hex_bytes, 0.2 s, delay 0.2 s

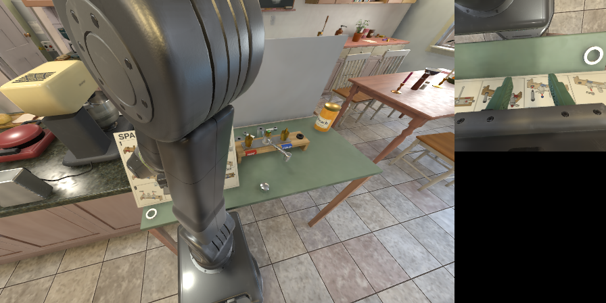R -180 538 307, 2 100 -3, -97 2 -25, 56. Base. Head -14 46. Camera 662, 0 72 70, 100 0 0

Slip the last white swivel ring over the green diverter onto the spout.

815A5587B8087E68007DB800800800800800
